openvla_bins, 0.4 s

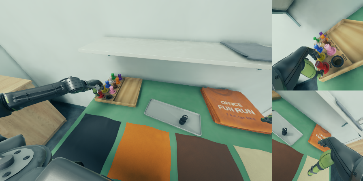R 441 140 275, 0 74 67, 31 -64 71, 96, tips 15 -12 123, 21 106 124, 4 106 125, -13 107 122, -28 104 102. L -260 7 650, 3 59 81, -14 80 -58, 45, tips 16 -17 125, 24 -77 126, 6 -77 125, -10 -39 64, -21 -38 58. Base. Head 18 42. Camera 512, 0 -74 -67

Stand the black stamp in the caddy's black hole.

128 128 128 128 128 128 255 128 128 128 128 128 128 128 128 128 128 128 128 128 128 128 128 114 115 140 131 126 119 128 128 128 128 128 128 128 128 128 128 128 129 128 127 129 128 128 128 128 128
